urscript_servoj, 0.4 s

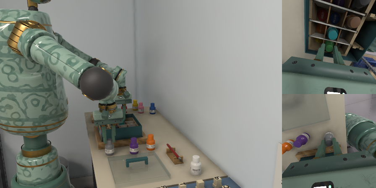R joints 65 49 -99 126 -153 93 -35, 303 -187 864, 0 0 -100, -100 0 0, 23. L joints 59 19 -81 99 92 -111 23, 390 41 874, 0 0 -100, -100 0 0, 27. Torso joints 388. Base. Camera 181 -1192 1299, 24 94 -24, 97 -25 -2
servoj([1.1302, 0.8588, -1.7266, 2.2037, -2.6731, 1.6172, -0.6125]) # right
rq_move(203) # right
servoj([1.0252, 0.3300, -1.4143, 1.7207, 1.6051, -1.9413, 0.3957]) # left
rq_move(193) # left
set_torso([0.388])
set_base([0.000, 0.000, 0.0000])

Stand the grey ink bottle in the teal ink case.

servoj([1.2069, 0.8786, -1.6991, 2.2824, -2.6213, 1.6969, -0.6231]) # right
rq_move(214) # right
servoj([1.1079, 0.3477, -1.4140, 1.7885, 1.7234, -2.0040, 0.4749]) # left
